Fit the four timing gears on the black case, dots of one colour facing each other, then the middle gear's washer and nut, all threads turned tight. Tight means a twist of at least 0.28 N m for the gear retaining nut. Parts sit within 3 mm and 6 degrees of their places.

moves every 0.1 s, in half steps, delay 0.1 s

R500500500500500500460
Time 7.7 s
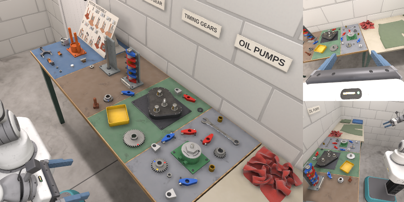C543 R449661347569552550556505417110e374571381

R501502504497498500460
R504506510496496501460
R506512521490492501460
R510518534484486501460
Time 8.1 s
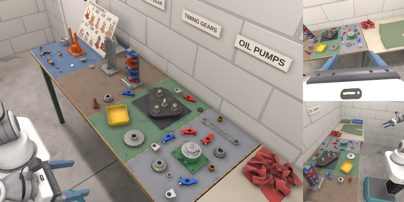C543 R449662348568554550557503418093e374571381

R514526550479480501462
R519534564474474502500
R524542576467468503500
R527548584462464503500
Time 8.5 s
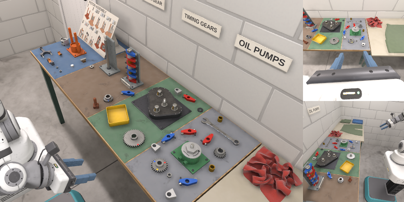C543 R453668360559563550570491429057e374570385

R528550589459460500500
R526550590459458500500
R528550589459458500500
R528550586458460498500
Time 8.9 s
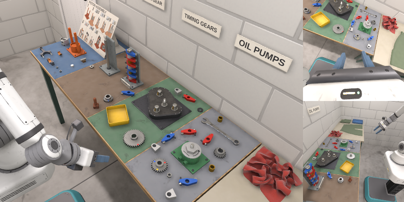C543 R458679379545578544587474458051e376570390

R528550586458460498500
R529548585459458497500
R531546583459458497500
R530546582461458496500
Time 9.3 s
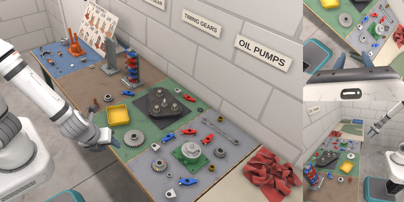C543 R464689397535589530593464496051e380570394

R531546583461456496500
R531546583463454496500
R531546583465454497500
R530548582466454496500
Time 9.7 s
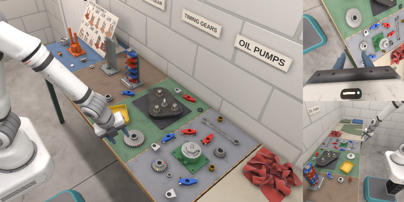C543 R470699415530594515587466536051e391572400

R531550583466452496500
R528552583469450496500
R527556582470450498500
R525560577472450496500
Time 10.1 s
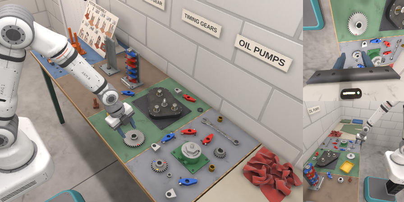C543 R476710433530595502567477571051e405578411

R523560572473454498500
R519556562476458498500
R515554549480464499500
R513554540484470501500
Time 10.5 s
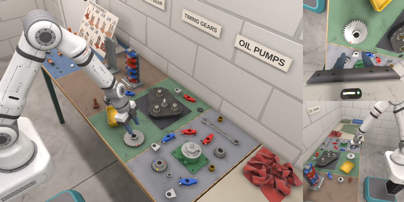C543 R481723447532594494540492591051e417588425

R509550530489478500500
R504544519493484501500
R501532507497492500500
R503520503
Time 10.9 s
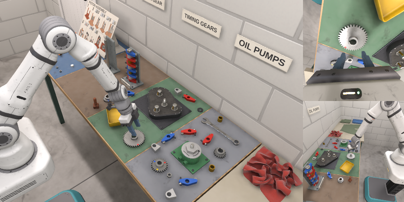C543 R482733453533594491526500597051e424596434

R501510501500500500500
R500504500
hold
hold
hold
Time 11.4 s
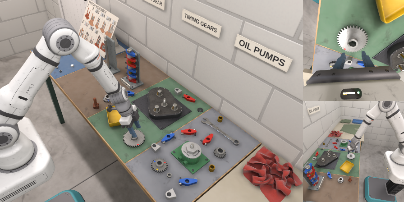C543 R482736453533594491526500597051e426599435

R496504501
R491512503
R489526502
R489536502
R493538501
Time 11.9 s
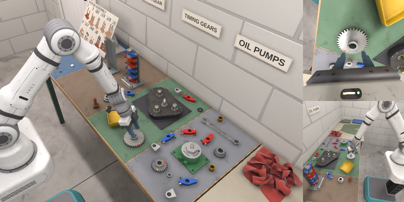C543 R481738454533594491526500597051e427600436

R496532501
R499522501
R500512500
hold
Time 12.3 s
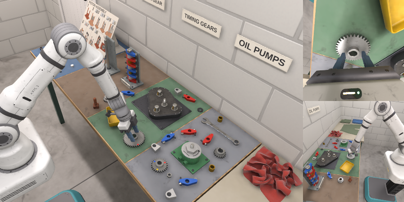C543 R480745454533594491526500597051e430605439

R500500500
R500500500
R500500500500500500478
hold
hold
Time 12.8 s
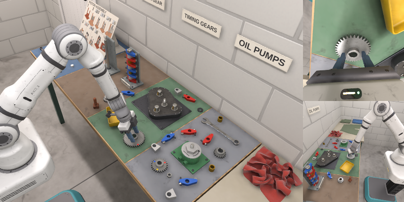C543 R480746454533594491526500597051e431605439

hold
hold
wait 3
R501492501
R500482506500498500500
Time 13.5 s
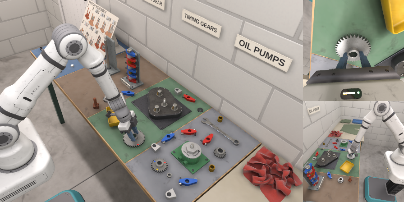C543 R480746454533594491526500597038e431605439

R499464514501496499500
R496446525504494499500
R494428541508492500500
R494420558511488500500
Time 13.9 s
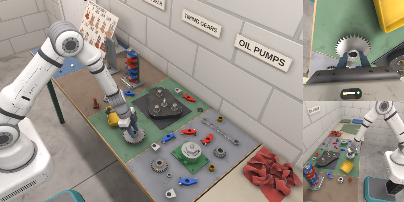C543 R480740457533594493523499597038e427601438

R495418571514486501500
R494418579517484501500
R493422580517482501500
R491430579516482499500
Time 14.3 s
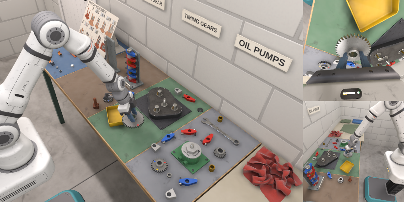C543 R478724471532595506514489598038e417592436

R493440572516484499500
R495448562513488499500
R495456548510490499500
R496464537507492499500
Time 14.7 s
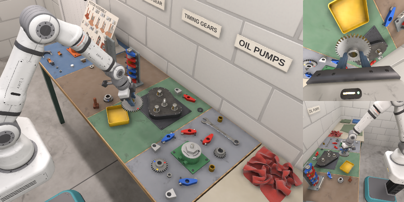C543 R477712486530593519503479598038e411588435

R498474524506494500500
R498482515504496499500
hold
hold
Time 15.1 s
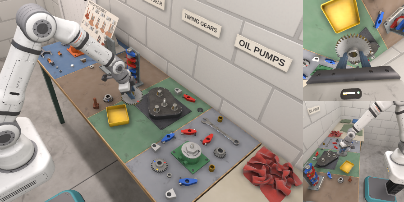C543 R476708492529593524498475597038e409587435

hold
hold
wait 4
B502500500
B509500499
